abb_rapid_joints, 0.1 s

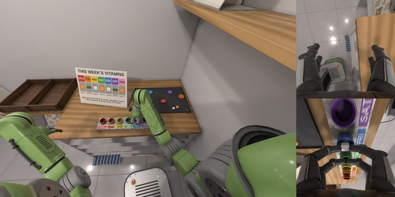R joints -21 -4 46 79 136 147 -22, 474 19 55, 4 27 -96, -99 16 0, 15, tips 18 -16 131, 18 15 131, -18 10 129, -18 -10 129. L joints 40 -24 80 66 117 140 -115, 383 503 113, 8 27 -96, 96 -29 0, 126, tips 18 74 147, 18 -74 147, -18 -74 147, -18 74 147. Torso joints 712. Base. Camera 109 -13 695, 64 -12 -76, -19 -98 0
T_ROB_R: MoveAbsJ [-21.1,-3.8,45.9,79.1,135.8,146.8,-22.0], vmax, fine, tool0;
T_ROB_R: g_MoveTo 15.2;
T_ROB_R: Set_thumb [18.4,-16.1,130.6];
T_ROB_R: Set_index [18.4,15.1,130.6];
T_ROB_R: Set_middle [-18.4,10.3,128.8];
T_ROB_R: Set_ring [-18.4,-10.0,129.3];
T_ROB_L: MoveAbsJ [40.2,-23.8,80.0,66.4,117.1,139.6,-114.6], vmax, fine, tool0;
T_ROB_L: g_MoveTo 126.1;
T_ROB_L: Set_thumb [18.4,74.0,146.6];
T_ROB_L: Set_index [18.4,-74.1,146.5];
T_ROB_L: Set_middle [-18.4,-74.1,146.5];
T_ROB_L: Set_ring [-18.4,74.1,146.5];
Set_torso [712.1];
Set_base [0.0,0.0,0.0];

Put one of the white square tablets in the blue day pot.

T_ROB_R: MoveAbsJ [-21.0,-3.8,45.8,79.1,135.9,146.8,-22.1], vmax, fine, tool0;
T_ROB_R: g_MoveTo 0.3;
T_ROB_R: Set_thumb [18.4,-14.1,129.6];
T_ROB_R: Set_index [18.4,13.1,129.6];
T_ROB_R: Set_middle [-18.4,10.5,129.2];
T_ROB_R: Set_ring [-18.4,-9.8,129.3];
Set_base [-0.1,0.0,0.0];
